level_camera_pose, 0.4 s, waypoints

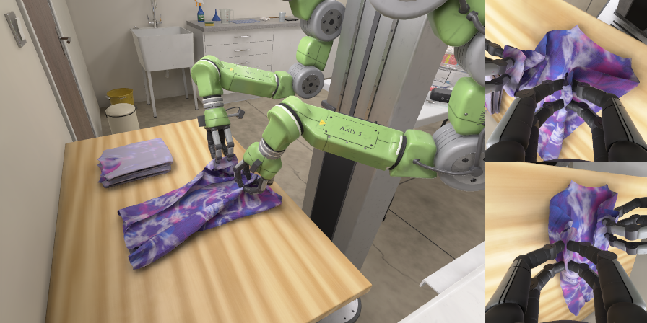R -55 443 661, 17 89 -42, 35 -45 -82, 0, tips 19 -8 144, 18 8 144, -18 8 144, -18 -8 143. L 20 460 566, -32 90 29, 75 43 -51, 0, tips 18 10 144, 18 -7 143, -18 -9 144, -18 8 144. Base. Camera 518, 1 57 82, 100 -1 0
R486611415517589458535455418000t500500500i500500500m500500500r500500500 L505615392468590529575543449000t500500500i500500500m500500500r500500500 B500500500

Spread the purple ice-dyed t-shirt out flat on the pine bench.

Rt500521488i500469481m500469481r500531481 L505618393463588529574547451000t500478487i500529482m500532480r500468480
